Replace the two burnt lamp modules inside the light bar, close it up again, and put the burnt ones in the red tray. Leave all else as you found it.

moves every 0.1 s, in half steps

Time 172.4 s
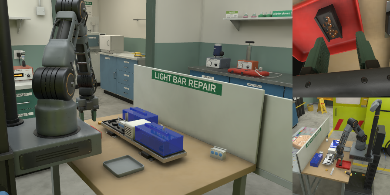C514 R435608573501600498591500541046e429484532

R608436519496556500500
R625452523494558499500
R632468522494560499500
R636484523493560500500
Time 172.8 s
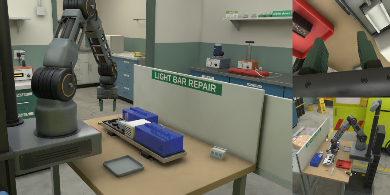C514 R457597576501600495600500505050e440483528

R638494524494560501500
R638506524494560501500
R636518523496558500500
R632534525494558501500
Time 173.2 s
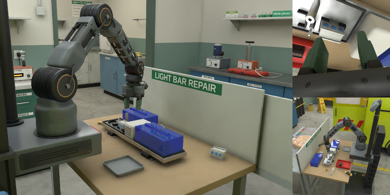C514 R489597581495599491590500457050e455492532

R625548522494558501500
R605564520496556502500
R582574515499550502500
R553566509499538502500
